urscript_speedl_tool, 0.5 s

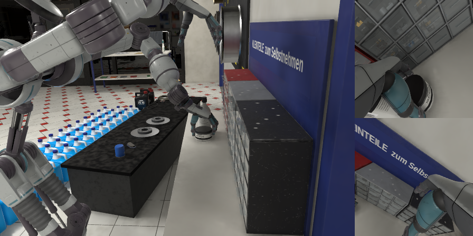R 81 64 1157, 0 100 0, 100 0 -10, 119, tips 21 -14 152, 30 130 154, 6 130 155. L 122 555 1444, 11 99 9, -99 10 11, 81, tips 21 0 154, 31 -103 155, 5 -101 154. Camera 1422, -1 31 95, 100 5 0

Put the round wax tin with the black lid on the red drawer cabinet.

speedl(in_tool([-0.012, -0.047, 0.086, -0.08, 0.31, 0.15]), a=5) # right
rq_move(0) # right
set_thumb([0.000, 0.000, 0.000]) # right
set_index([0.000, 0.000, 0.000]) # right
set_middle([0.000, 0.000, 0.000]) # right
speedl(in_tool([0.006, -0.016, -0.177, 0.00, 0.00, 0.00]), a=5) # left
rq_move(112) # left
set_thumb([0.000, 0.000, 0.000]) # left
set_index([0.000, 0.000, 0.000]) # left
set_middle([0.000, 0.000, 0.000]) # left
